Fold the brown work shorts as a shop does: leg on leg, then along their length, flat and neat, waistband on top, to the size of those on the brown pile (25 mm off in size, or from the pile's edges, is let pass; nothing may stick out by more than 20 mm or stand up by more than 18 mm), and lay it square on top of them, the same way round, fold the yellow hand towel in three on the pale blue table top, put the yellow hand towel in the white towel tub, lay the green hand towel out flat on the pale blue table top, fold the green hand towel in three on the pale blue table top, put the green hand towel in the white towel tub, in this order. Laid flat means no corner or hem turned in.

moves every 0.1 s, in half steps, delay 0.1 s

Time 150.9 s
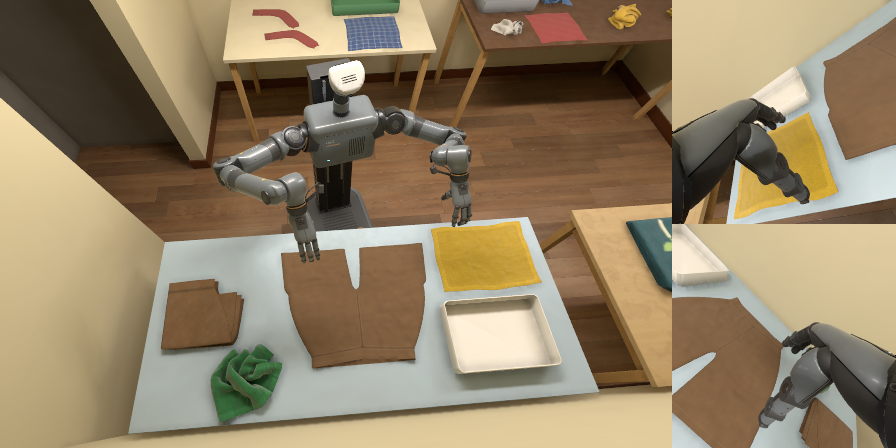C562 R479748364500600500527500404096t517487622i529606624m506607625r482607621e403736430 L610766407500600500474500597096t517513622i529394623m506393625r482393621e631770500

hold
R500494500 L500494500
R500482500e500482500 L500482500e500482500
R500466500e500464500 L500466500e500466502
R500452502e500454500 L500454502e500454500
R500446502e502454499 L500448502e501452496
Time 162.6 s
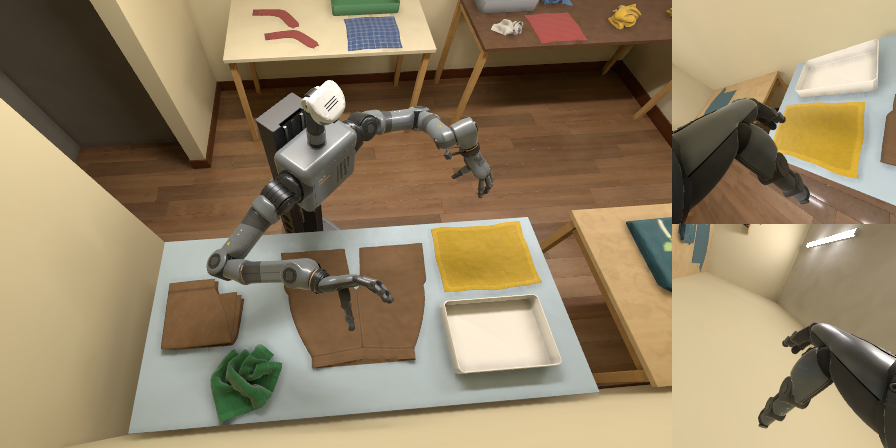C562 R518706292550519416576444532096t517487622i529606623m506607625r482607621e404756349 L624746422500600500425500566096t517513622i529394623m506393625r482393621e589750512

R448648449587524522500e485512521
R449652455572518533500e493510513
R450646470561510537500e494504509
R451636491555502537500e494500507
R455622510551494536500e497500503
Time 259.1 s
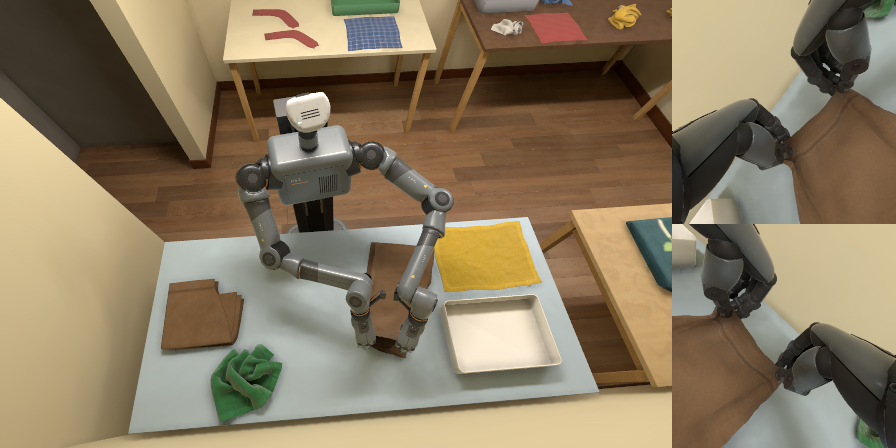C562 R528806297499600500520501402000t518544621i524555624m506554623r487550621e445773364 L558806294500600500536500593000t517456622i524442626m506447624r487451621e592744402

R532498512500494500500e517488498 L535498518500494500500 B500500491
R526498510 L527500515502494500500 B500500495
R521500509500496500500 L522500511
R517500508500496500500 L518500510500496500500
R511500505 L513498507
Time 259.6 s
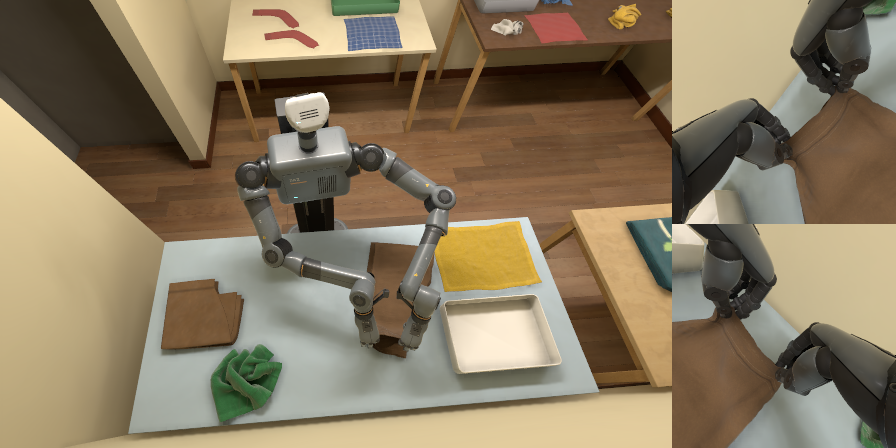C562 R532807298499600501522501402000t518544621i524555624m506554623r487550621e448771365 L562806296500600500534500594000t517456622i524442626m506447624r487451621e595743404

R505500503498498500500 L507500506
hold
L500500500
hold
R500498500
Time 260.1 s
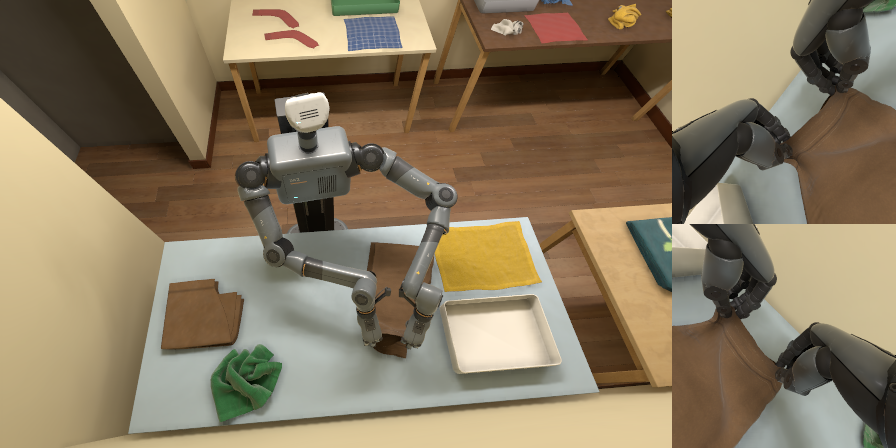C562 R533807299499600500523500403000t518544621i524555624m506554623r487550621e448771365 L564806297500600500533500594000t517456622i524442626m506447624r487451621e595743405

hold
hold
L496506499
L493516496502498500500
L491526494
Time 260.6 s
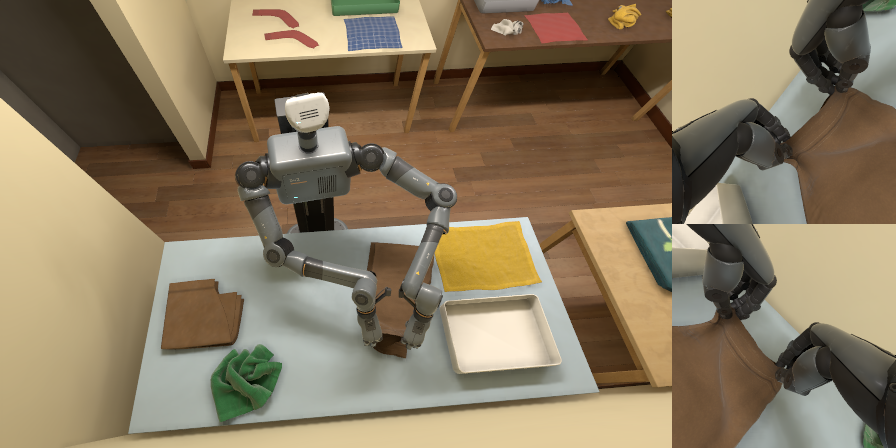C562 R533806299499600500523500403000t518544621i524555624m506554623r487550621e448770365 L563808296500600500532500595000t517456622i524442626m506447624r487451621e595744405

R500500500 L490530489504498499500
L491532488504496499500
L491530486504496499500
L494524488t503481491i499517493m500505498r500498500
L496516489502500499500t501496498i499508497m500500499r499494500
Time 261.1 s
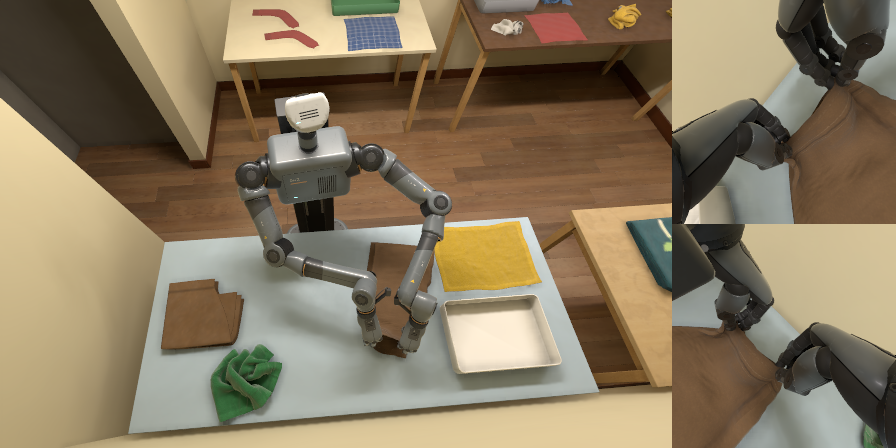C562 R533807299499600500523500403000t518544621i524555624m506554623r487550621e448771365 L561815293500600504530496595000t517456622i524442626m506447624r487451621e590748400

Lt500506502i500501499m500496501r499493500
L500504498502500500500t500508502i500500499m500496501r499493500
Lt499508502m500496501
Lm500498501
Lt500501500
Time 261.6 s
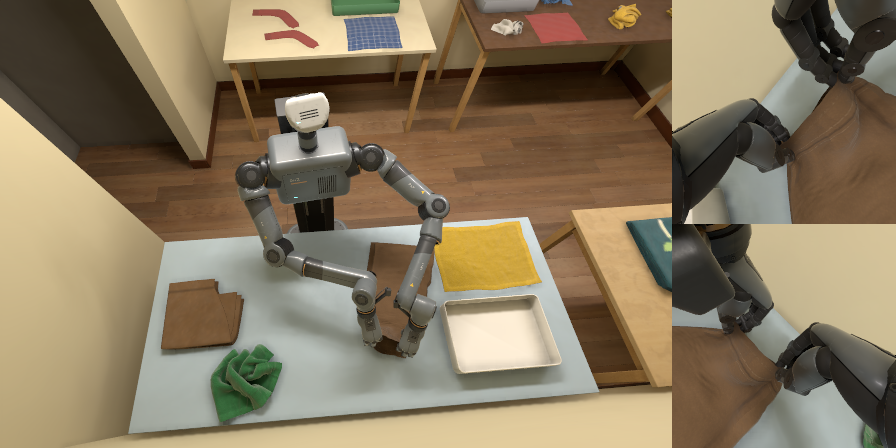C562 R533806299499600500523500403000t518544621i524555624m506554623r487550621e448771365 L561817292500600506530495595006t517465624i524442625m506442625r486442621e589749398

Lm500501500
L500498500t500500499i500499500m500500499r500499500
hold
L500496498t500505500i500495500m500495500r500495500
L501494494500498500500
L500494492t500505500i500495500m500495500r500495500
L500494490502500499500t500507500i501493500m500493500r499493500
L502494490t500504500i500496500m500496500r500496500
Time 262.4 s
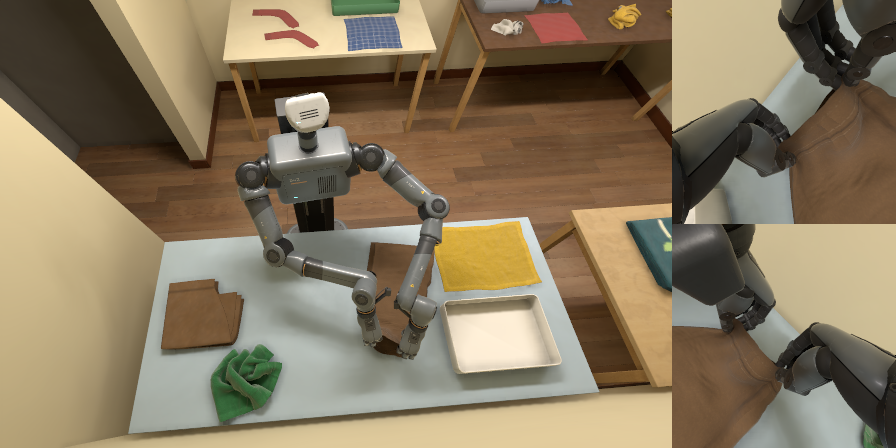C562 R533806299499600500523500403000t518544621i524555624m506554623r487550621e448771365 L561816291500600506529494595017t517470623i525437624m506437624r486436621e588748397

L500494492502500500500t500508500i501492500m500492500r499492500
L502492492t500504500i500496500m500496500r500497500
L504490491t500508500i501492500m500492500r499492500
L506492491502500499500t500503500i500497500m500497500r500497500
L504494491t500508500i501493500m500493500r499493500
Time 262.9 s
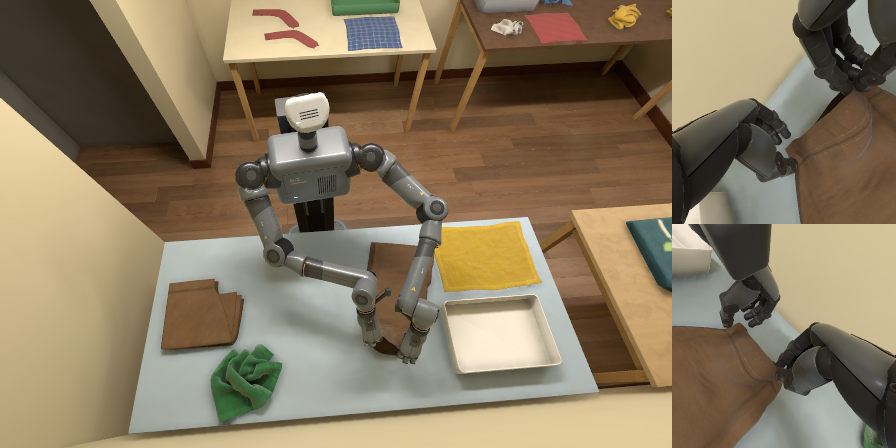C562 R533806299499600500523500403000t518544621i524555624m506554623r487550621e448771365 L562814288501600507530493595036t517479624i526426625m506426625r485426621e586747394

L504494491502500500500t500504500i500497500m500497500r500497500
L508492492502500500500t500508500i501493500m500492500r499492500
L510492494t500503500i500497500m500497500r500497500
L508494494t500507500i501493500m500493500r499493500
L505496495502500500500t500503500i500497500m500497500r500497500
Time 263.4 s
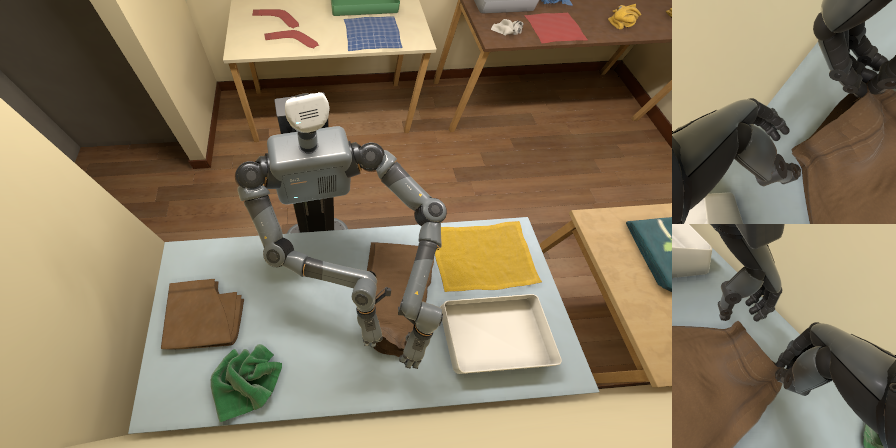C562 R533806299499600500523500403000t518544621i524555624m506554623r487550621e448771365 L564812286501600509530491595051t517487624i527419625m506419625r484419621e584747392

Lt500505500i500495500m500496500r500496500
L500498498r500498500
Li500498500m500498500
hold
hold
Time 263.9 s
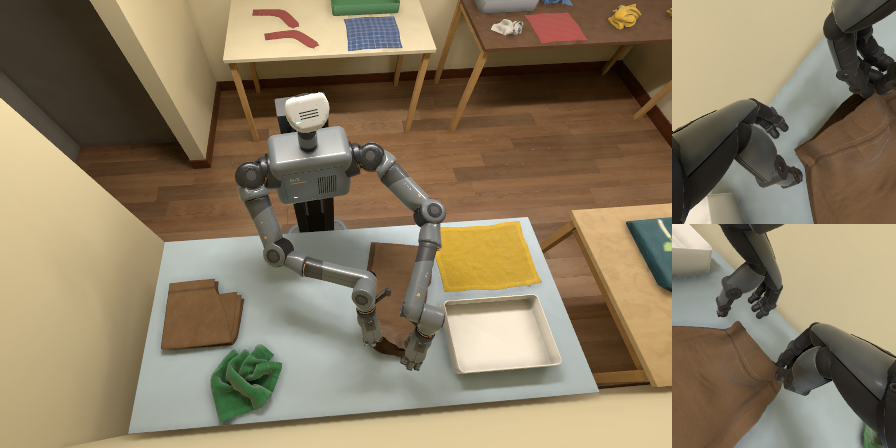C562 R533806299499600500523500403000t518544621i524555624m506554623r487550621e448771365 L565812285500599510530490595062t517492624i527414625m506414625r484414621e584747391

Lr500499500
R498498501500498500500 L498500501500500498500t500502500i500498500m500498500r500498500
R496494501500496500500 L496502501502502499500
R494492501500496500500e486494491 L496502499502504499500t500502500i500498500m500498500r500498500
R493492503500494500500e481492485 L495502497502506499500t500503500i500498500m500498500r500497500
R493490503500492500500e478492487 L492504498504506499500i500498500m500498500
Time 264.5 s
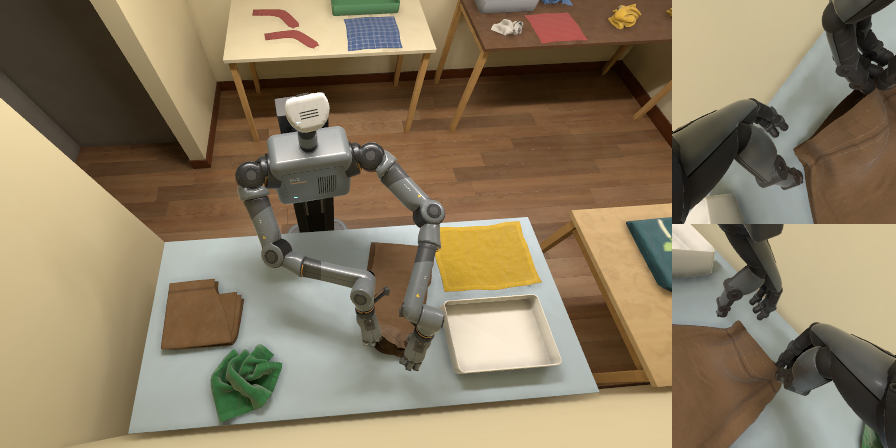C562 R533805299499600500527500404000t518544621i524555624m506554623r487550621e446770363 L564812285502599512532488594067t516495624i527412625m506412625r484411621e582747390

R491490502500492500500e478492489 L492504498504506501500t500503500i500497500m500497500r500497500
R493490504500492498500e478492489 L492504498504508499500
R491490504500494498500e478492489 L492504498504508499500t500504500i500496500m500496500r500496500
R491490502500494500500e480490489 L490504498504506499500i500498500r500498500
R493490503502492500500 L494502499504506499500t501504500i500496500m500496500r500496500
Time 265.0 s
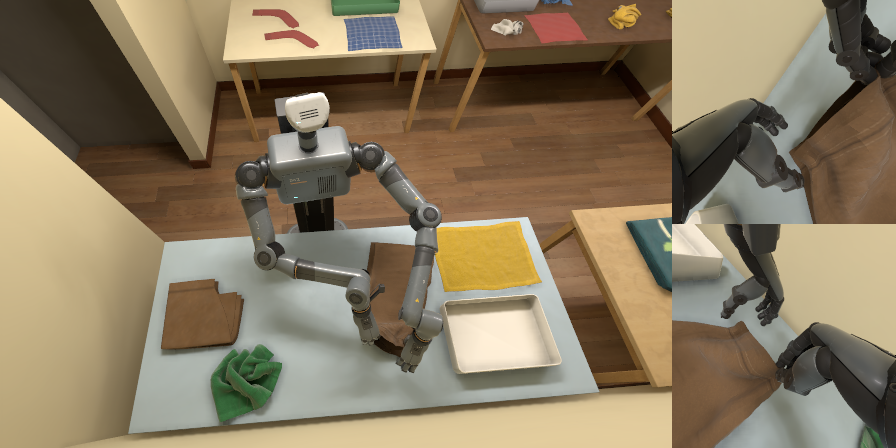C562 R530803300500600500533500406000t518544621i524555624m506554623r487550621e440767360 L562813285503599516538484591076t516500624i528407625m506407625r483407621e579747386

R491488502500492500500 L492502498504506499500
R493488504500492500500 L492504498502506499500t500503500i500496500m500496500r500496500
R491490504500492500500 L494504499502506499500t500503500
R493492503500494500500 L492502498504506499500t500503500i500497500m500497500r500497500
R493494503500494500500 L494502499504506499500t500502500
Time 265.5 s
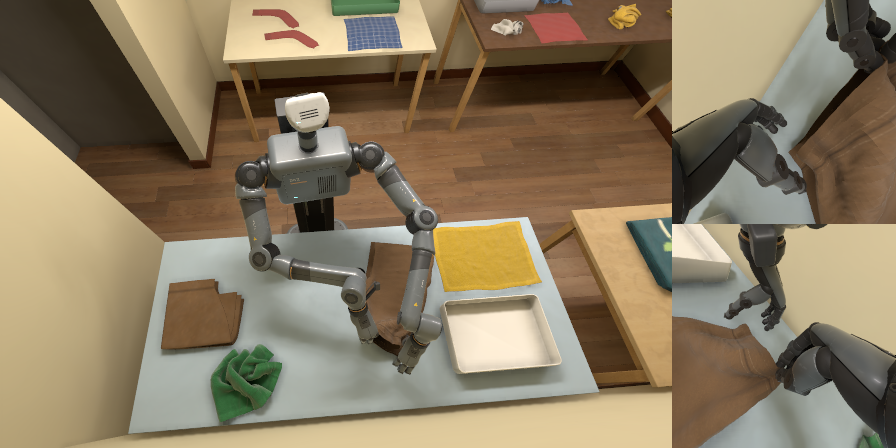C562 R528800301500600500540500408000t518544621i524555624m506554623r487550621e436767359 L560814284505598519543480588086t517505624i528402625m506402625r483402621e575747383

R496494501
L498500500
hold
hold
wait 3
R498498501
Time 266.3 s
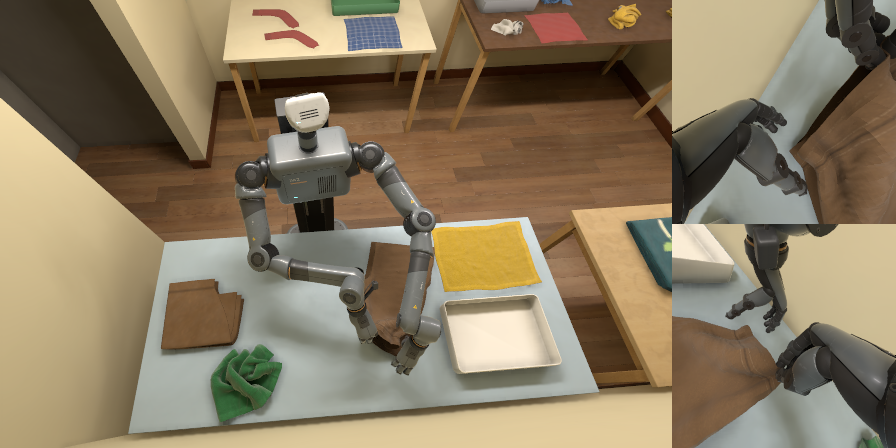C562 R528799301500600500541500409000t518544621i524555624m506554623r487550621e436767359 L560815284506598520544479587088t517506624i528401625m506401625r483401621e574747383

R496498501
hold
hold
hold
hold
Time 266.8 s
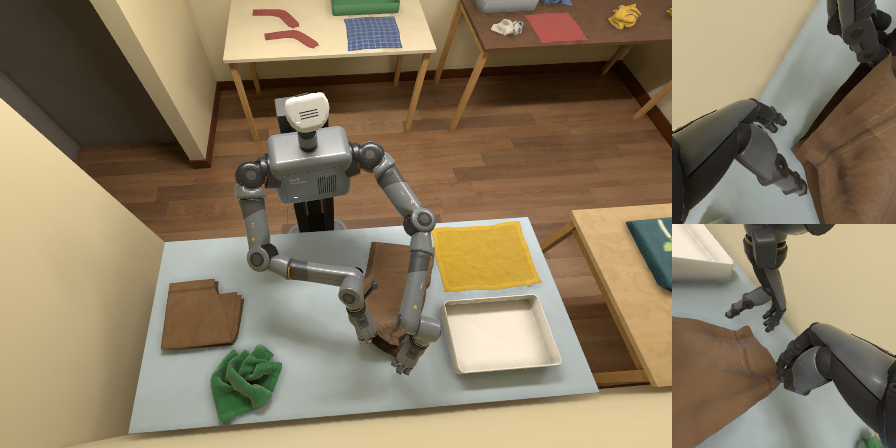C562 R527799301500600500541500409000t518544621i524555624m506554623r487550621e435767359 L560815284506598520544479587088t517506624i528401625m506401625r483401621e574747383

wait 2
L498500501m500499500
hold
L495500503500502500500t500501500i500499500m500498500r500498500
L491500504m500499500
L488500506502502499500t500501500
L488500506t500502500i500498500m500498500r500498500
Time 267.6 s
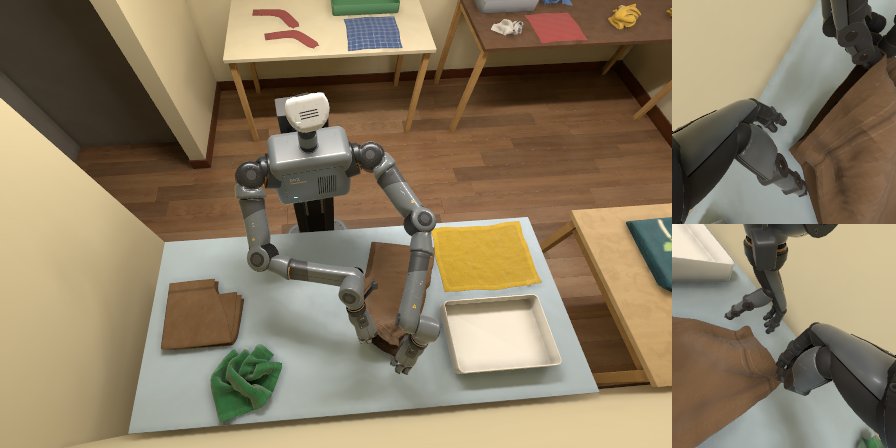C562 R527799301500600500541500409000t518544621i524555624m506554623r487550621e435767359 L558815285506598520545479587090t517507624i528400625m506400625r483400622e574747383

L487500503
L489500504
L488500506502502499500
L488500506t500502500i500499500m500498500r500498499
L487500505
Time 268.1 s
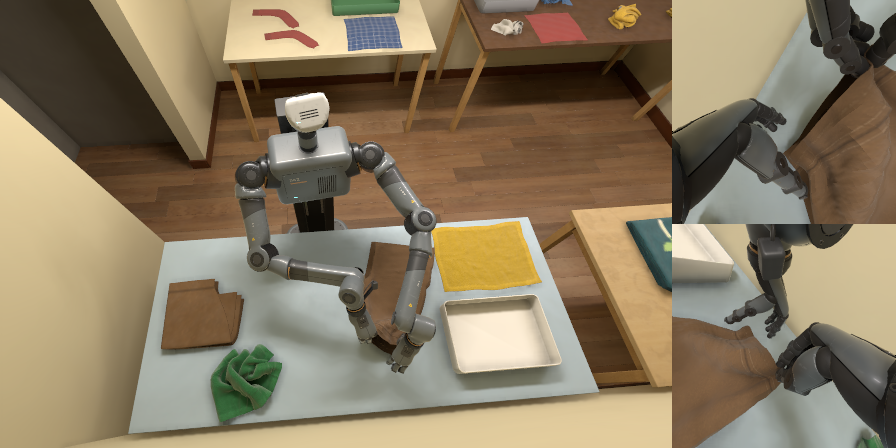C562 R528799301500600500541500409000t518544621i524555624m506554623r487550621e435767359 L555815286508597522546477586094t516508623i529398625m506398625r482398622e574747383

L490502506500500498500m500499500
L491502504502500499500
L489502504502502499500t501501500i500499500m500499500r500499500
L487502505
L488502506
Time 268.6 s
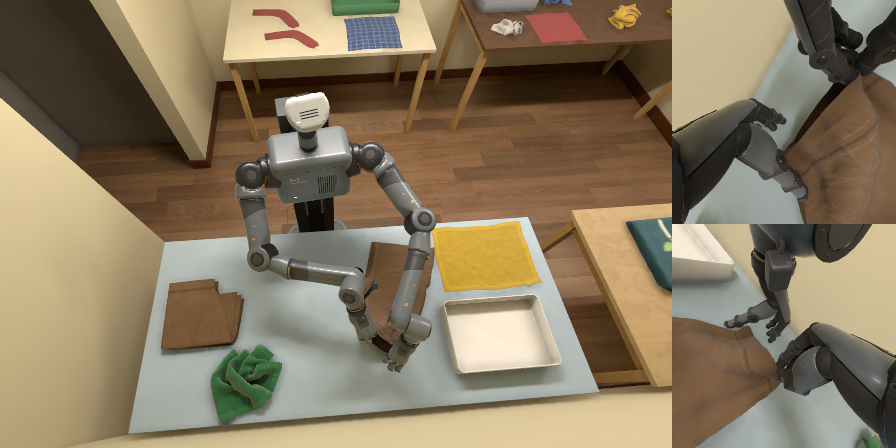C562 R528799301500600500541500409000t518544621i524555624m506554623r487550621e435767359 L552815287509597523547475585096t517510623i529397625m506396625r482396621e574747383

L491502504502502499500t500501500m500499500
L491502504t500502500i500497499m500498500r500498500
L488502506502502499500
L490504506
L490504506500502498500m500499500
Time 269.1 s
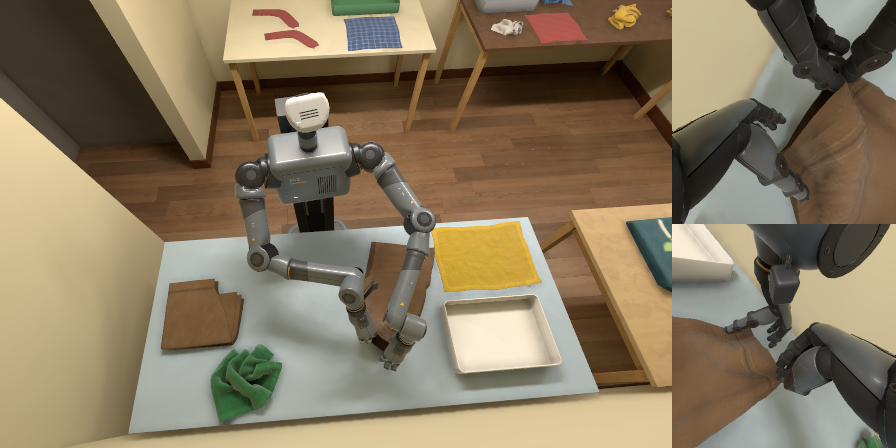C562 R527799301500600500541500409000t518544621i524555624m506554623r487550621e435767359 L550816289511596525547473584096t517512622i529395624m506394625r482393621e574747383

L491506504t500501500i500499500
L493506504
L493508504e501498496
L493508504
L493508503
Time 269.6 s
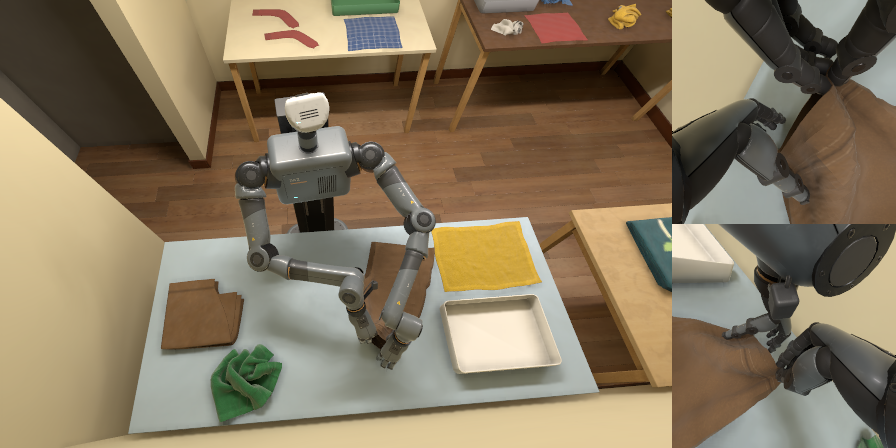C562 R527799301500600500541500409000t518544621i524555624m506554623r487550621e435768359 L548818290512596525548473584096t517513622i529395624m506393625r482393621e574747383

L493510503
L493508503
L495508503
L497510505
L495510505
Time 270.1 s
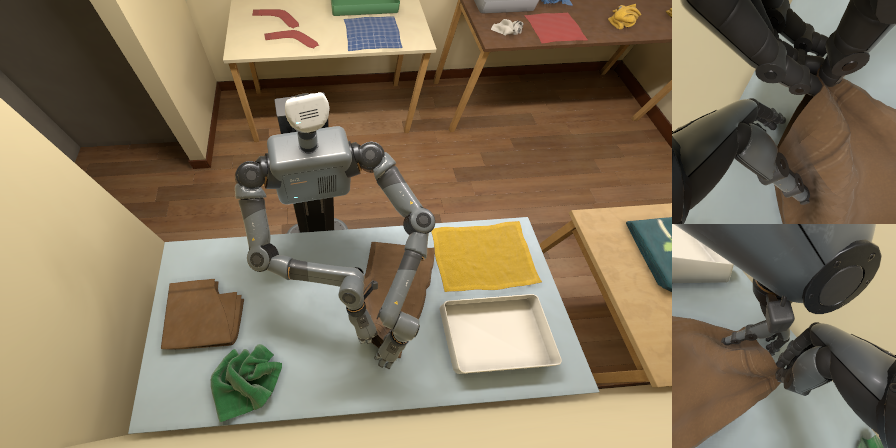C562 R527799301500600500541500409000t518544621i524555624m506554623r487550621e435768359 L546821291512596525548473584096t517513622i529395624m506393625r482393621e574749384

L497508505
L498504508
L500502510
L499500512
L501500513i500499500
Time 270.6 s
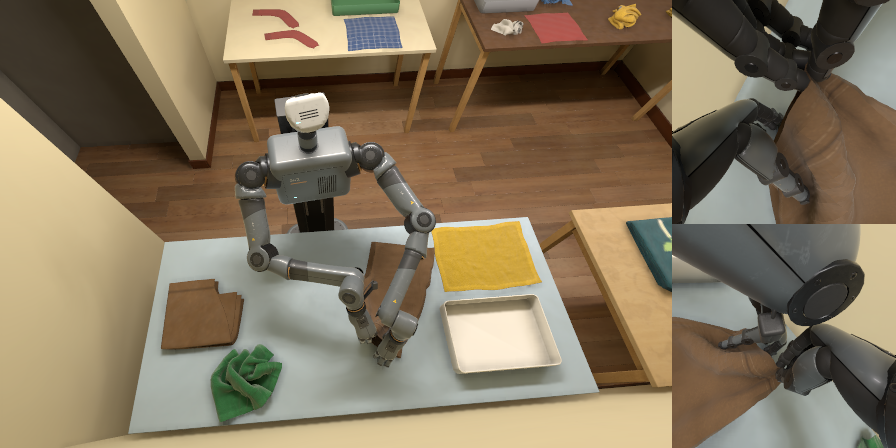C562 R527799301500600500541500409000t518544621i524555624m506554623r487550621e435768359 L545822293512596524548473584096t517513622i529395624m506393625r482393621e576749385

L501500513
L504500511
L502500511502500500500t500499500
L502498511m500501499r500501500
L503498513m500501500
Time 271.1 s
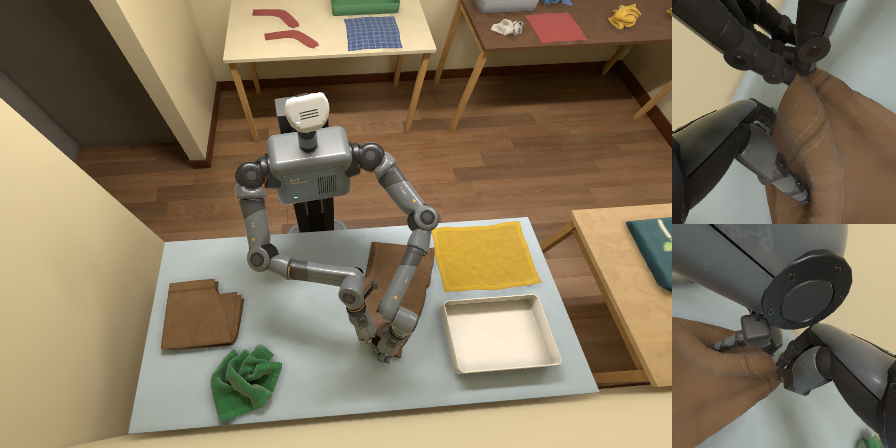C562 R527799301500600500541500409000t518544621i524555624m506554623r487550621e435768359 L546822296511596525548473583096t517512622i529395624m506393625r482393621e579749387

L504500511
L504500511
L504500511t500497501i500503501m500503500r500503500
L504500511t500500501i500501500m500500499r500500501
L504500511m500499500r500499500
